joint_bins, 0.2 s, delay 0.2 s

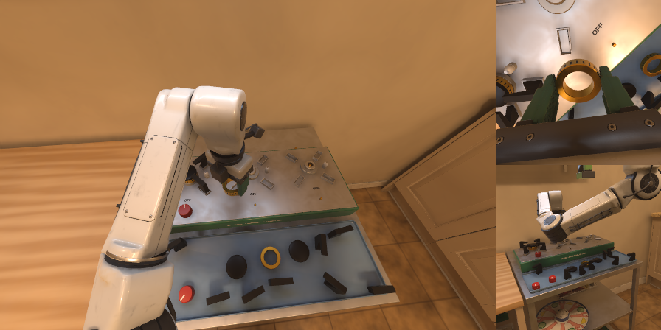R joints 99 -62 -113 94 -62 -112 23, 724 286 939, -1 0 -100, -41 -91 1, 55. Torso joints 417. Base. Head 10 54. Camera 514 208 1328, 58 10 -81, 17 -98 0

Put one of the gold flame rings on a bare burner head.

145 128 130 105 134 142 130 122 128 128 128 128 128 128
